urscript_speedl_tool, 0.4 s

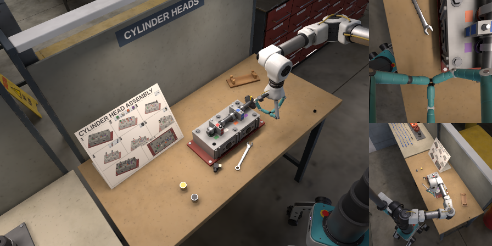R 291 1011 895, 0 100 0, -7 0 100, 8, tips 0 -9 166, 10 5 166, -9 6 167. Base. Camera 1952, -8 75 66, 99 10 0

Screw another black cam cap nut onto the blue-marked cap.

speedl(in_tool([0.168, 0.108, -0.050, -0.01, -0.02, -1.60]), a=5)
rq_move(255)
set_thumb([0.000, 0.000, 0.000])
set_index([0.000, 0.000, 0.000])
set_middle([0.000, 0.000, 0.000])
set_base([0.000, 0.000, 0.000])
